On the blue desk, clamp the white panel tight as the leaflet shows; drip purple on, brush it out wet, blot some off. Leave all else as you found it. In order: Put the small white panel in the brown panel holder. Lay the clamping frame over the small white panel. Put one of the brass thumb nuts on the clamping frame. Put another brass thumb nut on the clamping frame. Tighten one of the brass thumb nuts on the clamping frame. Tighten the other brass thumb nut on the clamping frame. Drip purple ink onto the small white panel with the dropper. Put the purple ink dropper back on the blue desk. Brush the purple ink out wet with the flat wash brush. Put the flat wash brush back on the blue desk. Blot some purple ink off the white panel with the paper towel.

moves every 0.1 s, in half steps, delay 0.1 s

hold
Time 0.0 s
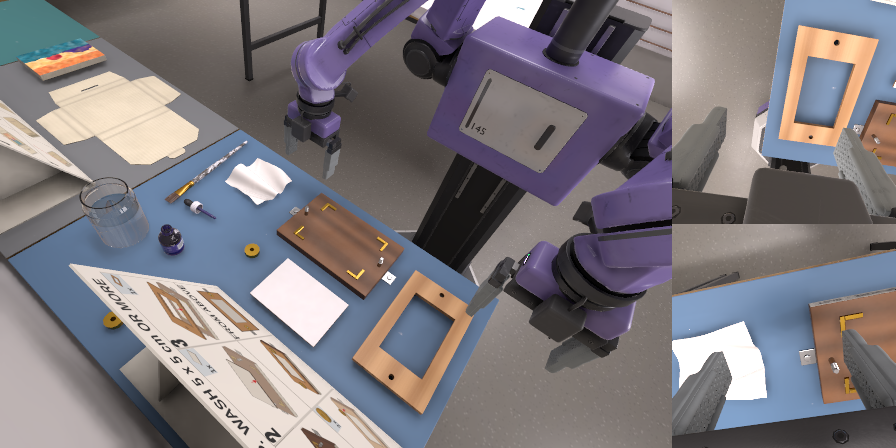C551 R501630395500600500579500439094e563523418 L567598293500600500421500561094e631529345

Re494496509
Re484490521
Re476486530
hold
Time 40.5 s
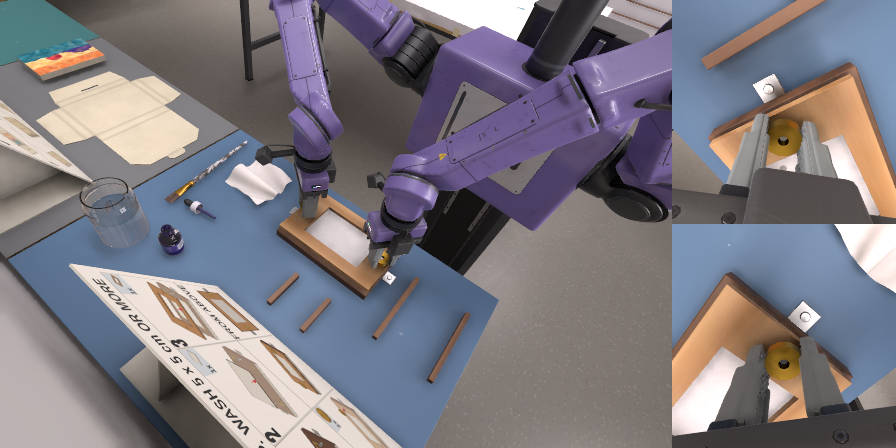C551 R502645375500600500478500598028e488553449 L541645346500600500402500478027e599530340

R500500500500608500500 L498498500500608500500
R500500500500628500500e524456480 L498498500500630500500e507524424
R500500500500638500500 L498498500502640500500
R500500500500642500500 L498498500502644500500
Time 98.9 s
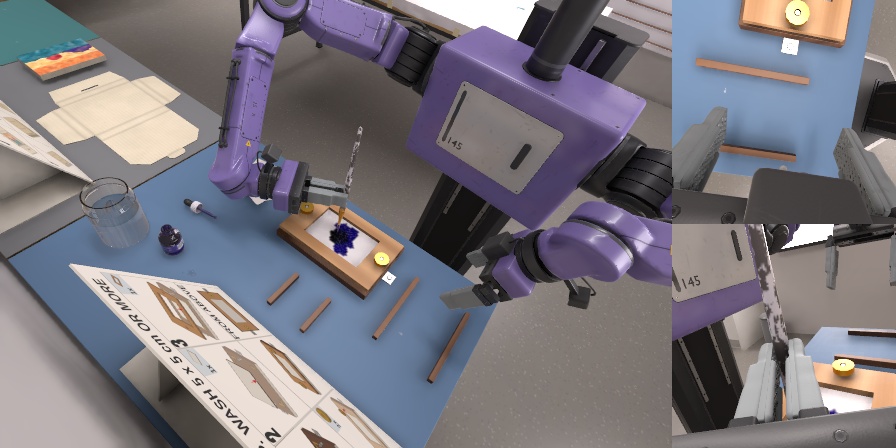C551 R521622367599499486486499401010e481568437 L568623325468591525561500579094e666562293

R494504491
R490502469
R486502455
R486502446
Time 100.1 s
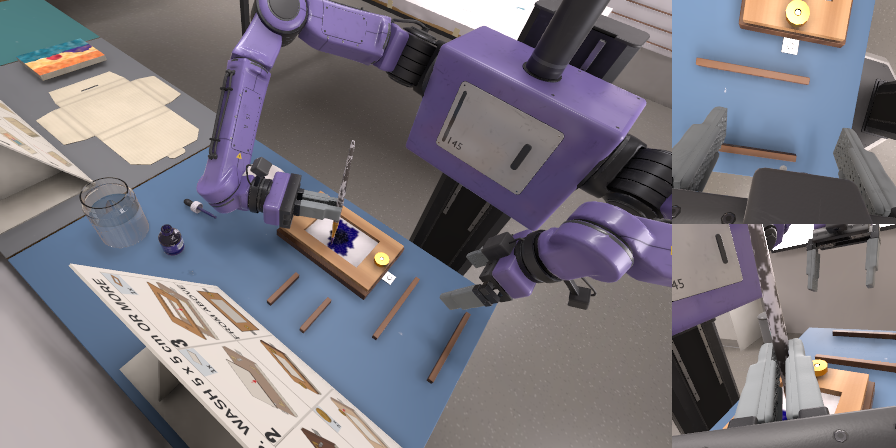C551 R518622359599500487487499401010e481570429 L568623325468591525561500579094e666562293

R501502557
R502502551
R502502543
R499502518
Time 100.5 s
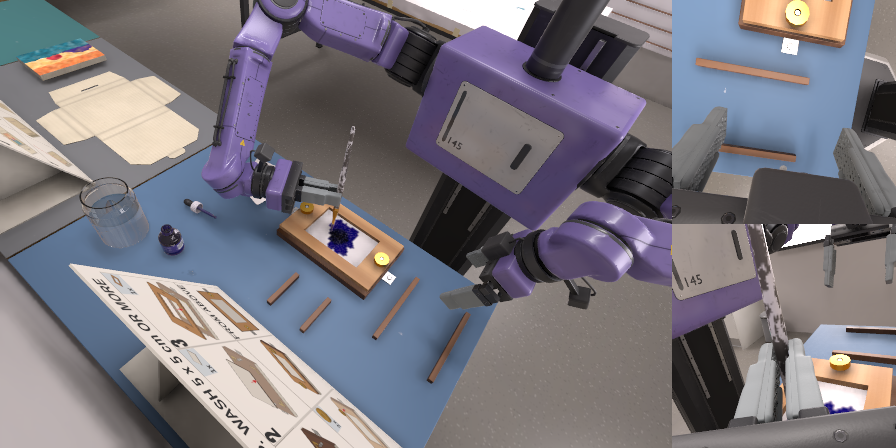C551 R518622367599500486486499401010e481568437 L568623325468591525561500579094e666562293

R495502495
R491502472
R488502459
R487502453
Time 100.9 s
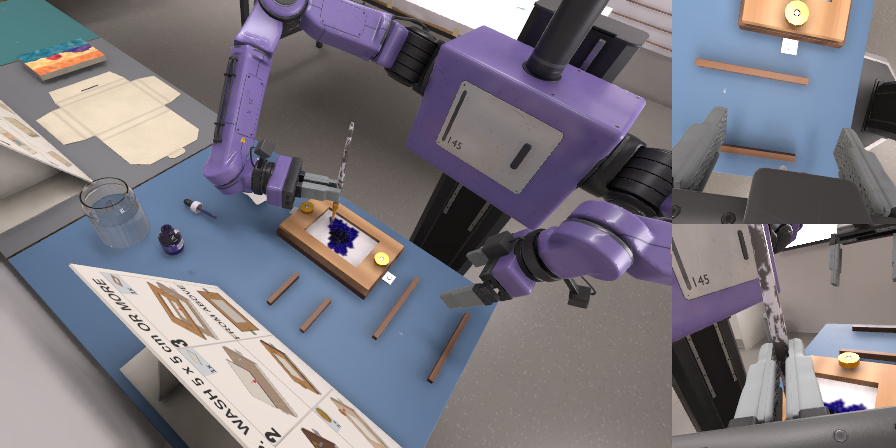C551 R517622369599499487487500401010e481569437 L568623325468591525561500579094e666562293

R487502453
R488502455
R491502464
R493502484
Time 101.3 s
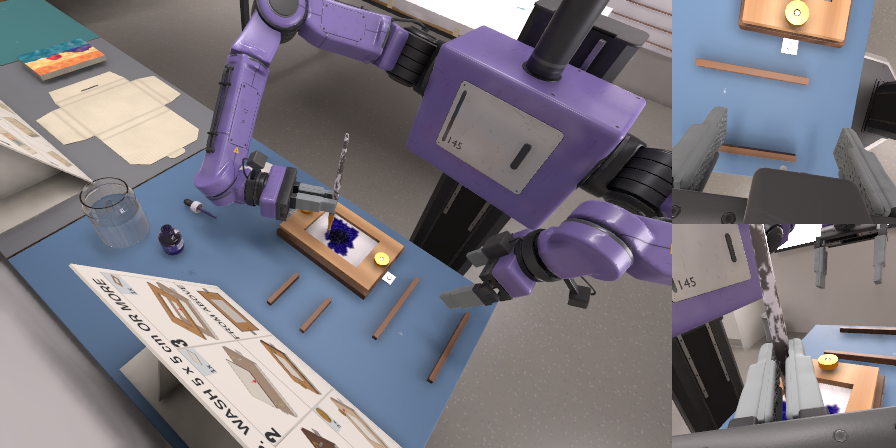C551 R515622361599499488488500401010e481571430 L568623325468591525561500579094e666562293

R495502505
R495502526
R497502536
R497502538
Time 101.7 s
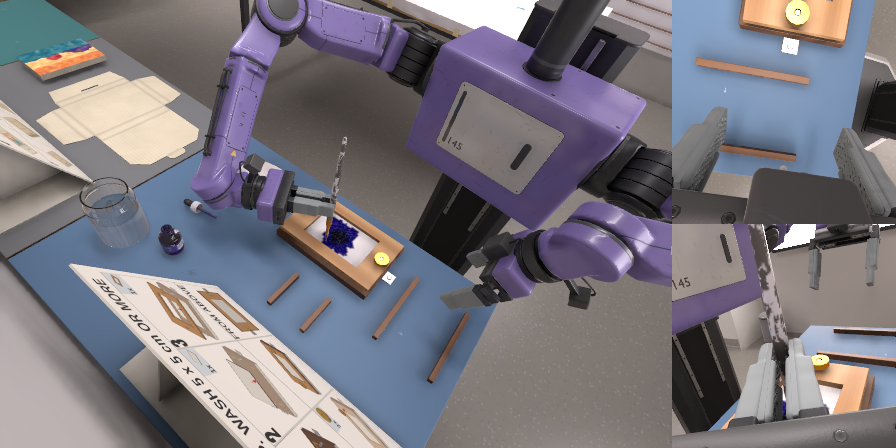C551 R514622360599499487487499401010e481571430 L568623325468591525561500579094e666562293

R498502532
R494502511
R490502490
R487502473
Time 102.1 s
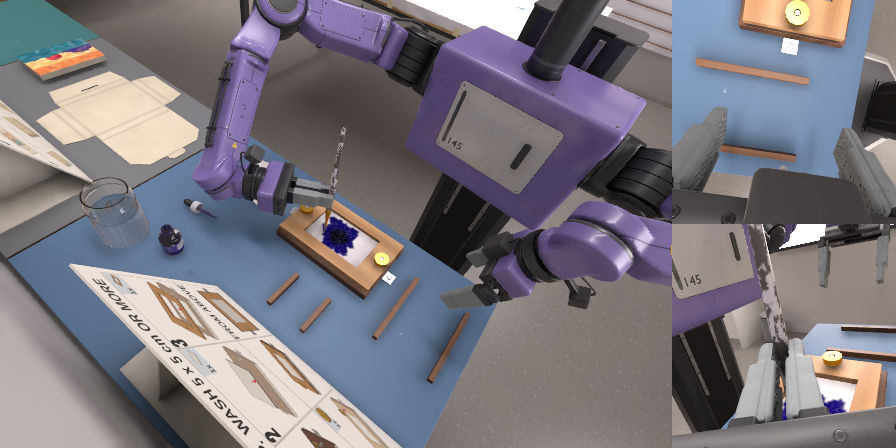C551 R514622365599500487487499401010e480570434 L568623325468591525561500579094e666562293

R486502467
R490502476
hold
R497502495
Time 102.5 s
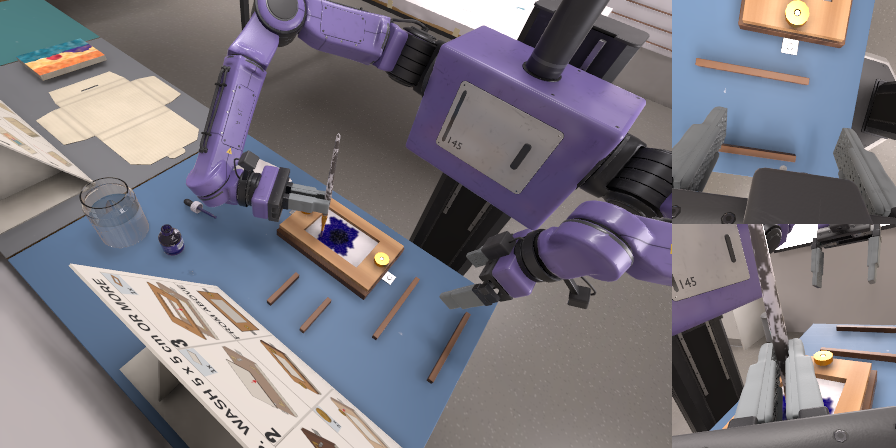C551 R512622361599499488488500401010e481572430 L568623325468591525561500579094e666562293

hold
hold
R498494500
R496486501500500502500
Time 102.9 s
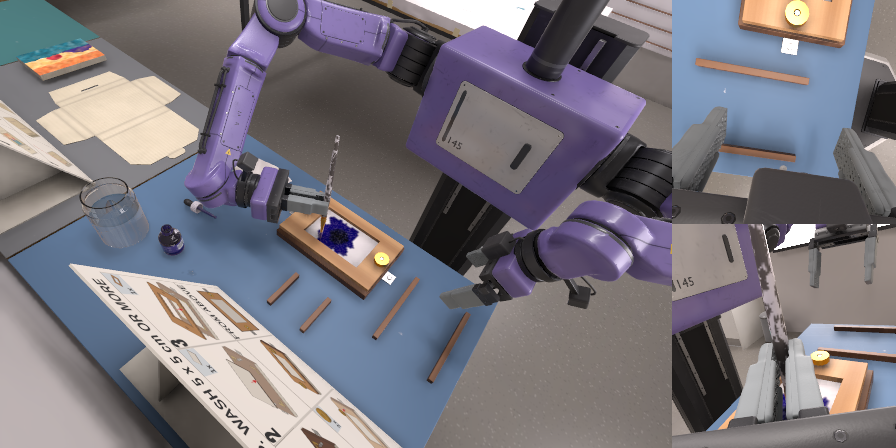C551 R512623360599500487487500401010e481572430 L568623325468591525561500579094e666562293

R482468511499498504500
R465458524500494510500
R441464542501482525500
R424480557503472539500
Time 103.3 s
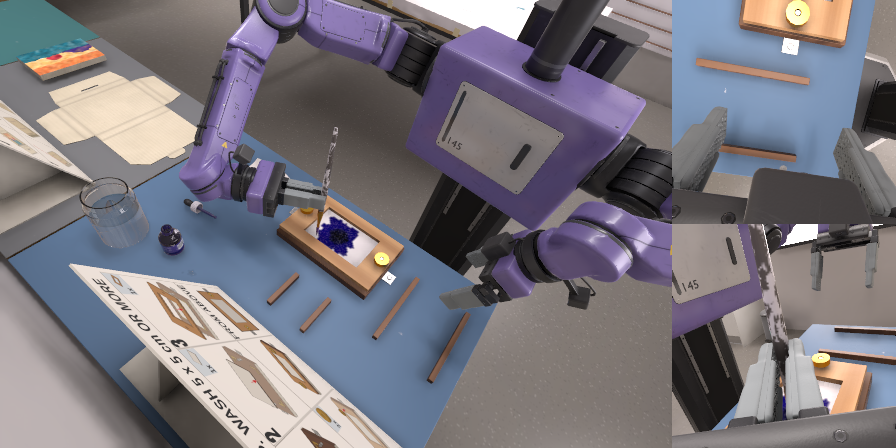C551 R508618362599504489489499401010e481568433 L568623325468591525561500579094e666562293

R412502564501460557500
R407518568497452569500
R404530567492446574500
R402534565487446577500
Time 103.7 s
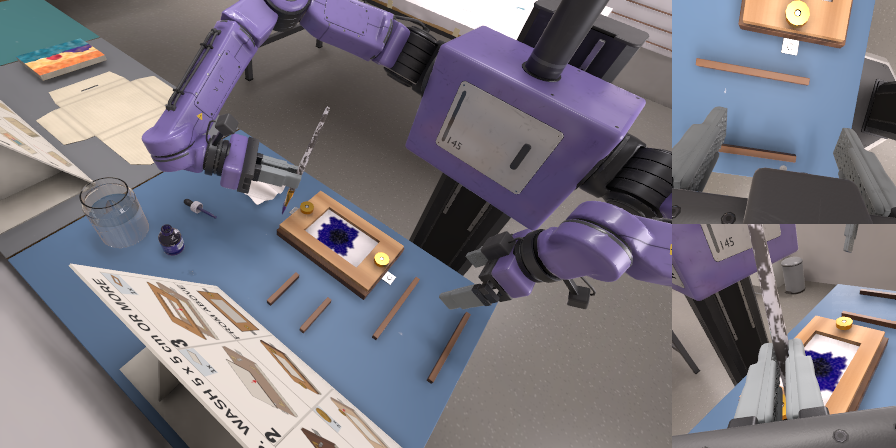C551 R495617371595530506507499400010e482564432 L568623325468591525561500579094e666562293

R398538562481446576500
R398540562475446575500e503484547
R397544558470446572500e496502573
R396546555464446570500
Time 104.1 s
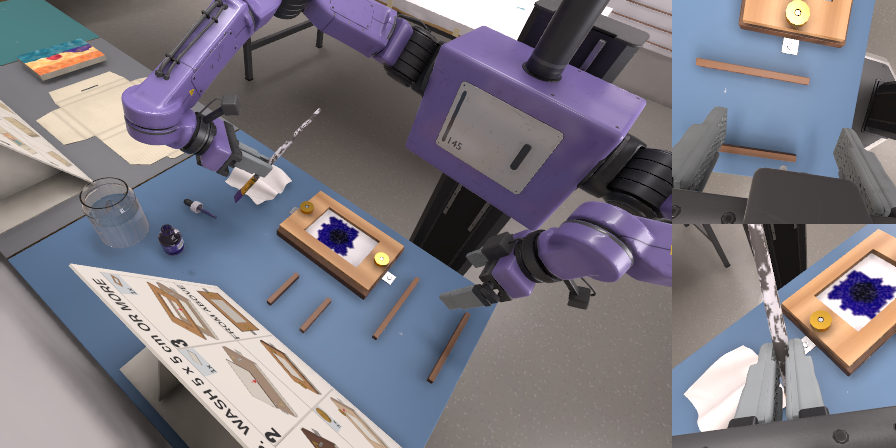C551 R479623382568568527538499407010e484559434 L568623325468591525561500579094e666562293

R397548549456446567500
R398550543453446562500
R403552540450446558500
R405558539452448550500
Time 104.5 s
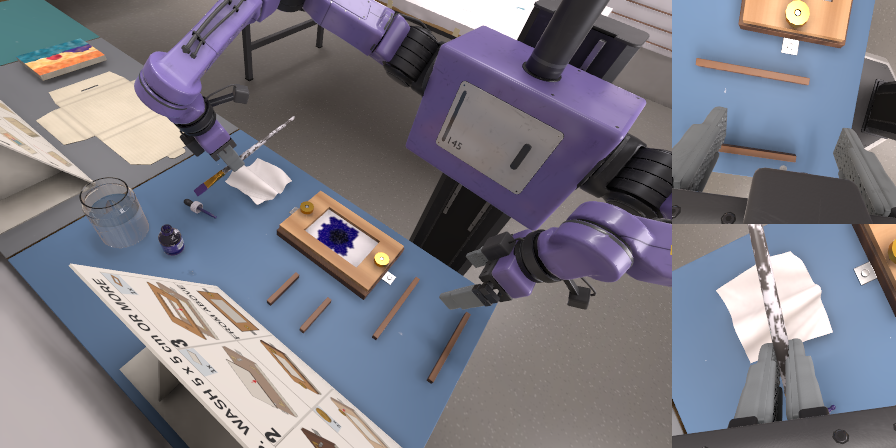C551 R462632391529593523565498424010e483563451 L568623325468591525561500579094e666562293

R411566538460452537500
R419574537471462525500
R437576533485474513500
R457570524
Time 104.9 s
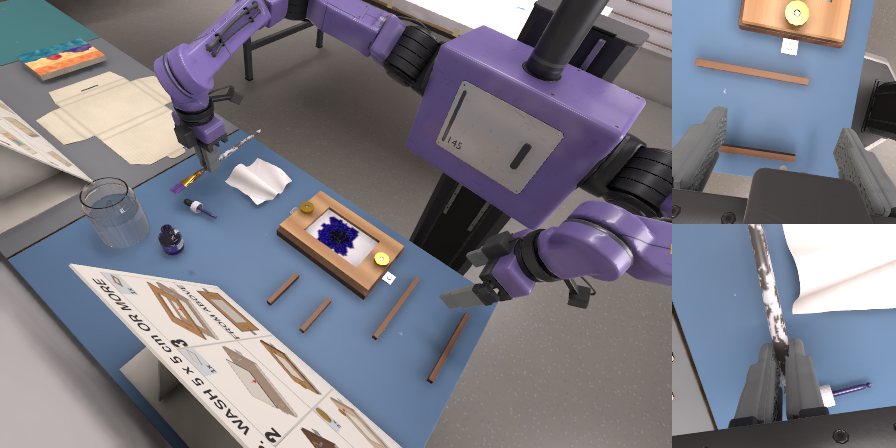C551 R446642397503600503583499445010e485574468 L568623325468591525561500579094e666562293

R477552516
R488534508498498502519
hold
hold
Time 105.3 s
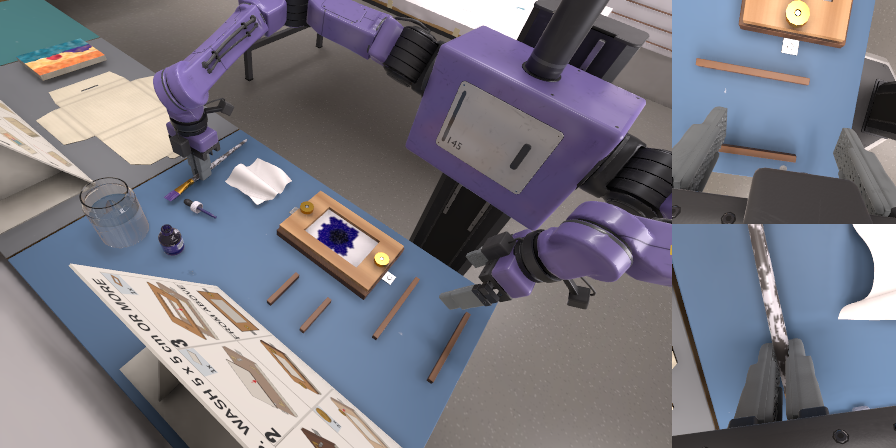C551 R440652400500600500586500450022e485577469 L568623325468591525561500579094e666562293

R500502500
hold
hold
R500484500
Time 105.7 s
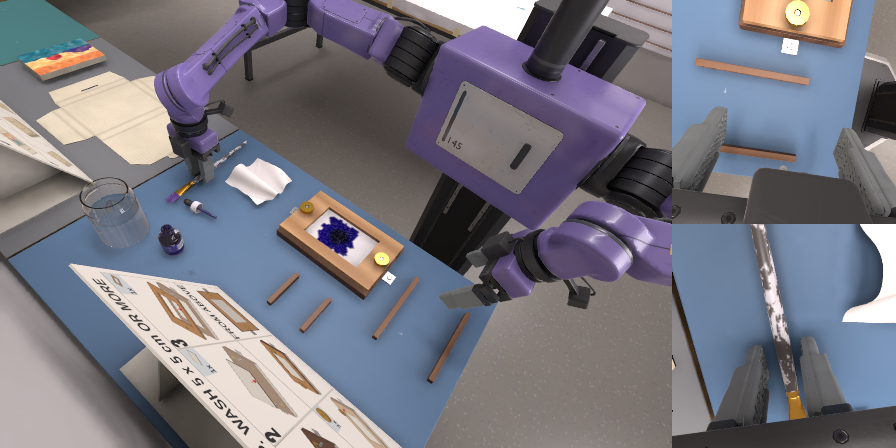C551 R440653400500600500587500450029e485578469 L568623325468591525561500579094e666562293

R500464500e503502507
R502428500
R506398499500502500540
R518372499500504500540
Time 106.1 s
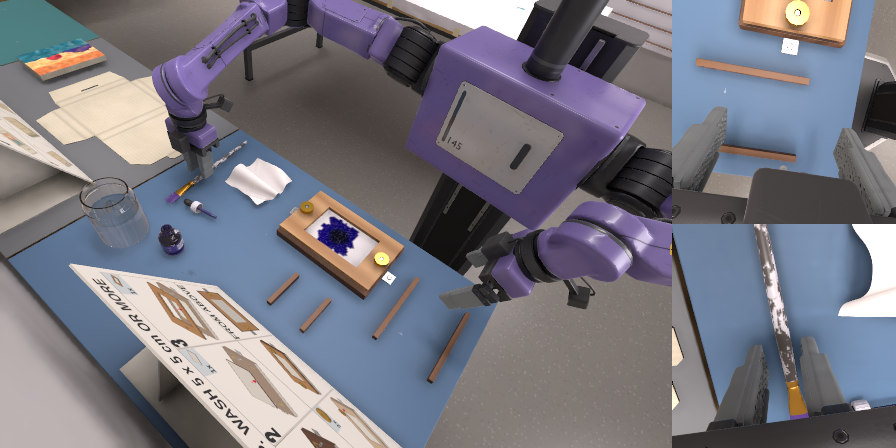C551 R440648400500600500587500450029e485578470 L568623325468591525561500579094e666562293

R535364501502506500540
R562376504502508500525
R590398507502510498500
R617442508500512498500
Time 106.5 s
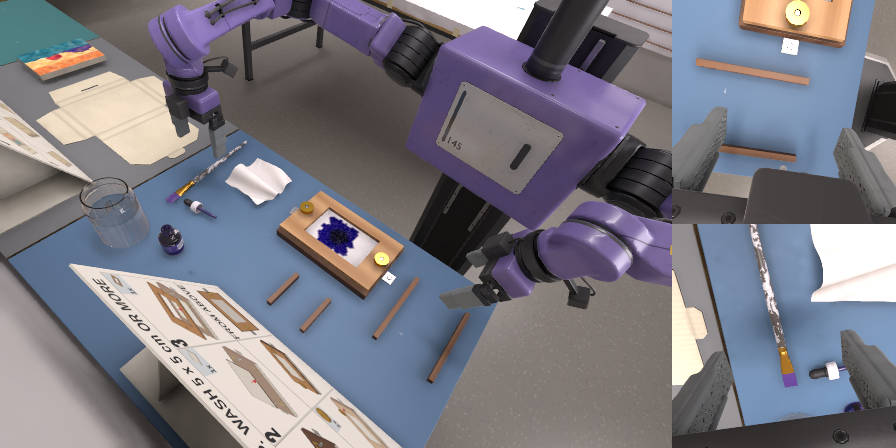C551 R445626400499600499585500447093e488575473 L568623325468591525561500579094e666562293

R629484509500512498500
R625536508500510498500
R607568506502510498500
R575576504
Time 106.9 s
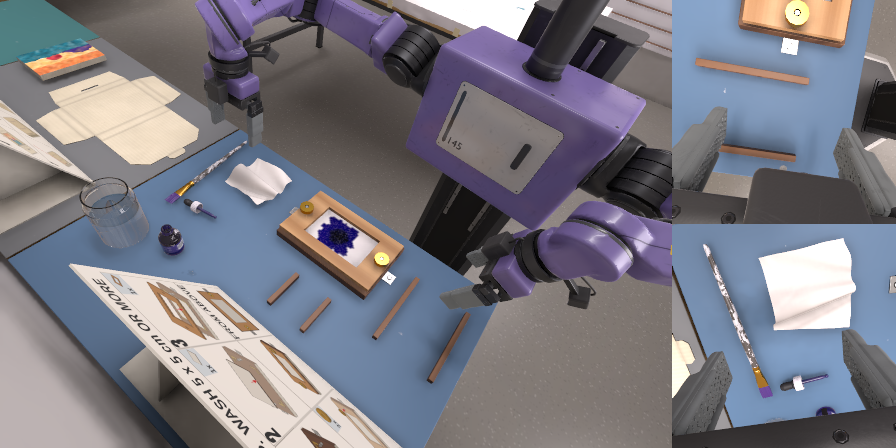C551 R465620402499600499581500442094e491580481 L568623325468591525561500579094e666562293

R546564503
R522538500
hold
hold
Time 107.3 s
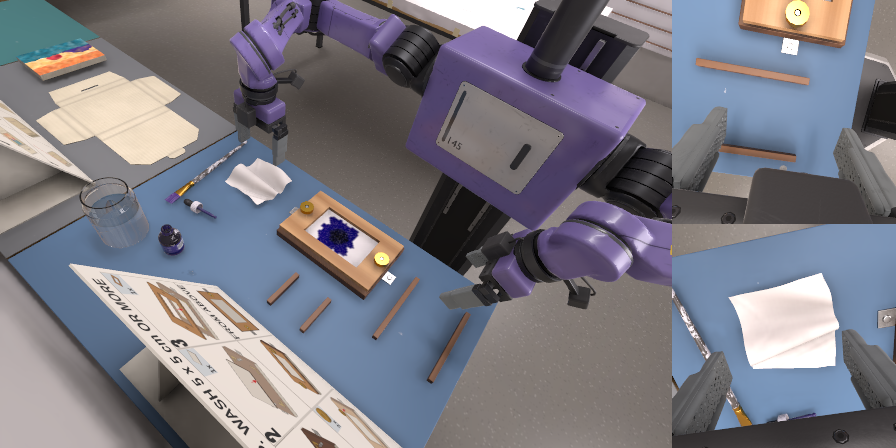C551 R475632403499600500580501439094e493587484 L568623325468591525561500579094e666562293

hold
hold
R498510500500500500460
R494520497500500500460
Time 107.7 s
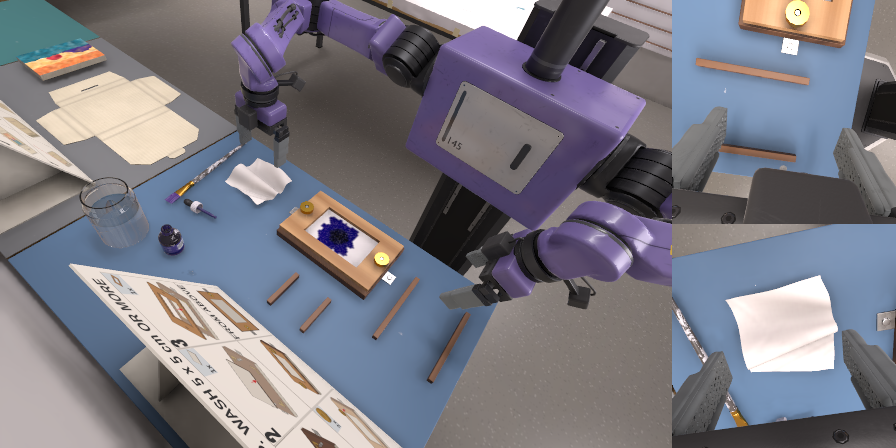C551 R475632403500600500580500439094e493587484 L568623325468591525561500579094e666562293

R491542492500500500460
R488558488
R488572488
R488578489
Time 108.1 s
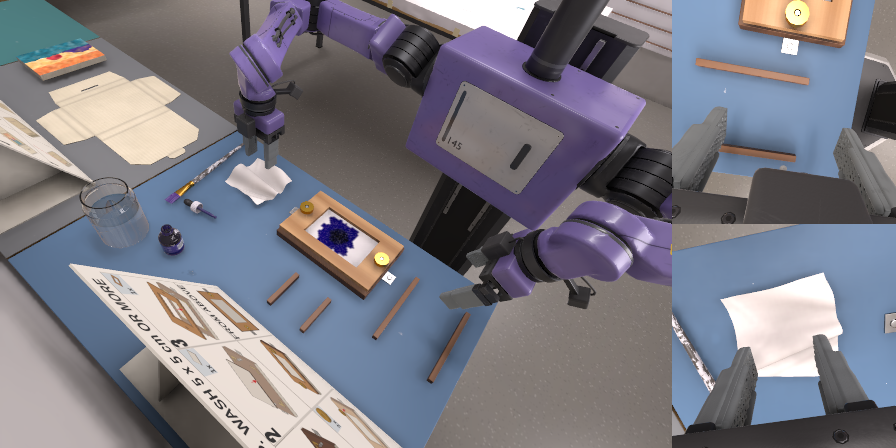C551 R474638402500600500580500439048e492586483 L568623325468591525561500579094e666562293

R491570492498500500500
R493560495
R497542495
R498528498
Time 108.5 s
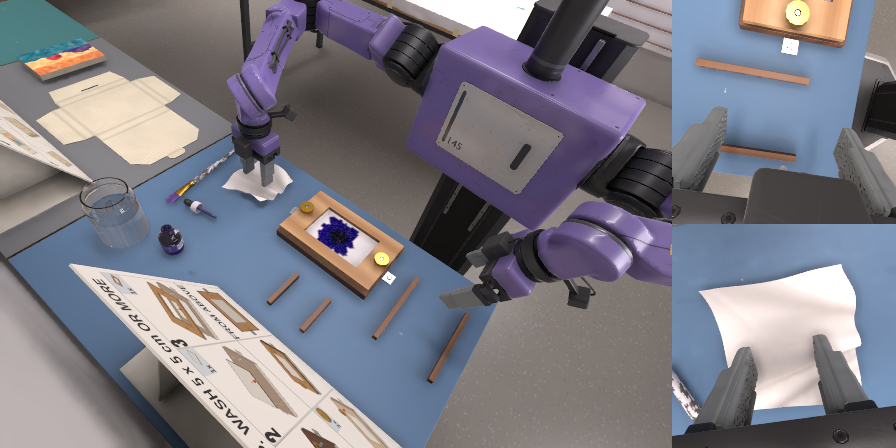C551 R472650400500600500580500439048e491584481 L568623325468591525561500579094e666562293

R500512498500500502497
R500506500500500500496
hold
R500504502500500500490
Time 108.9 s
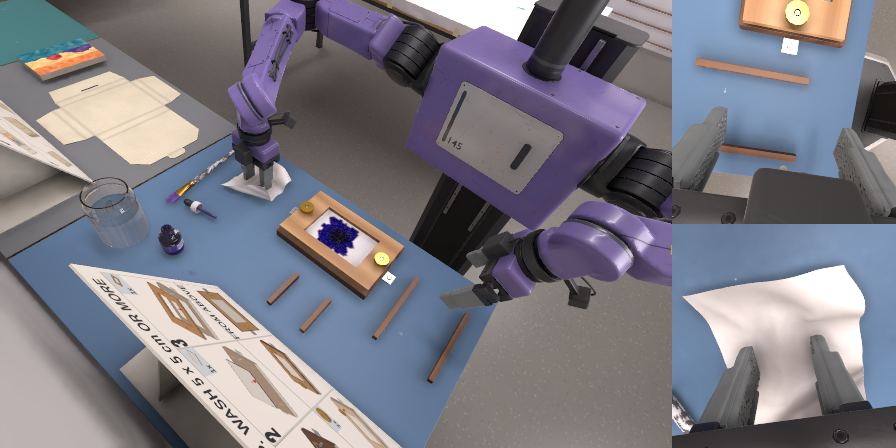C551 R472653400500600500580500439044e490584480 L568623325468591525561500579094e666562293

R500504502500500500490
R502504500500500500490
R502504500500500500490
R500504500500500500490
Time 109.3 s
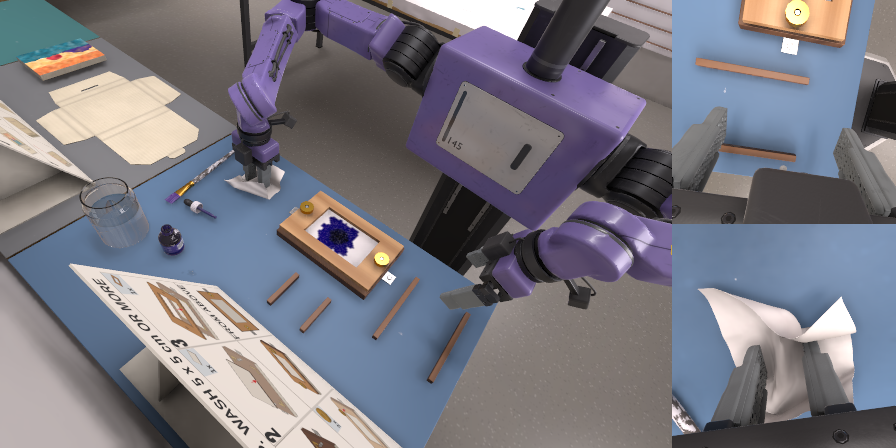C551 R472653400500600500580500440024e491584480 L568623325468591525561500579094e666562293

R500504502500500500490
R500504502500502498493
R500504502500502498493
R500504502500500500494
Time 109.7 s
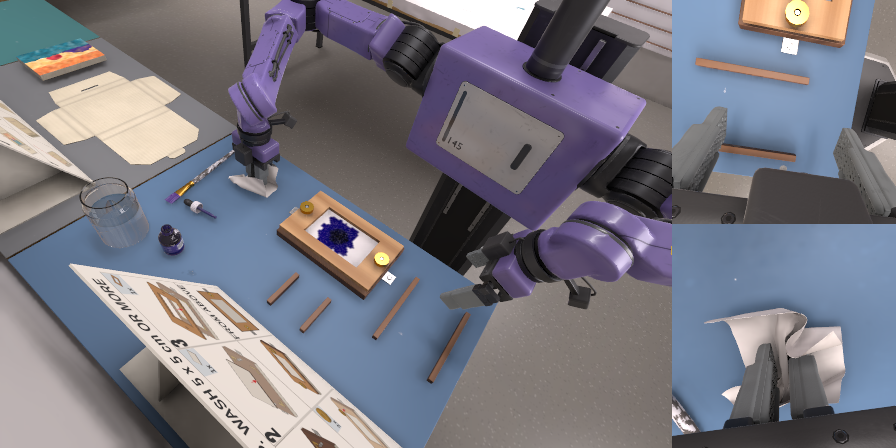C551 R472653400500600500580500440013e491584481 L568623325468591525561500579094e666562293

R500504500500500500500
R502504500500500500495
hold
hold
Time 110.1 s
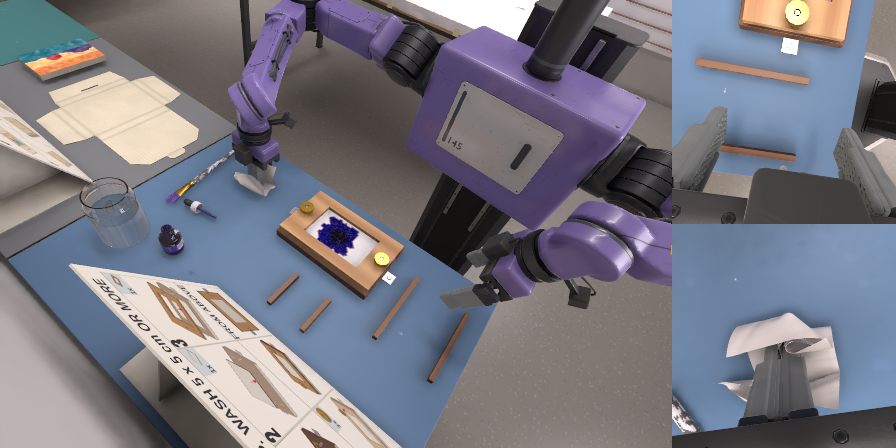C551 R472653400500600500579500439002e491584480 L568623325468591525561500579094e666562293

hold
R502490500
R507474497
R517446487
